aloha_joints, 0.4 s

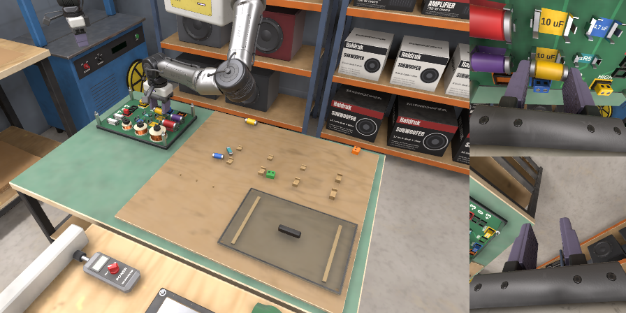R joints 75 79 -87 131 -99 83 -106, 360 -360 228, 0 0 -100, -38 -93 -1, 32. L joints 56 29 -93 117 53 -82 102, 350 46 67, 2 -9 -100, 21 -97 10, 45. Torso joints 510. Base. Camera 1029 918 744, -60 -46 -66, -60 80 0
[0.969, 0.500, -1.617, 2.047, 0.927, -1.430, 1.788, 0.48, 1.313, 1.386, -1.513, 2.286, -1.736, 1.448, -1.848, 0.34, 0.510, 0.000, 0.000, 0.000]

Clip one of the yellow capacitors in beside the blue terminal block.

[0.959, 0.499, -1.623, 2.033, 0.917, -1.421, 1.781, 0.37, 1.313, 1.386, -1.513, 2.287, -1.736, 1.448, -1.847, 0.34, 0.510, 0.000, 0.000, 0.000]
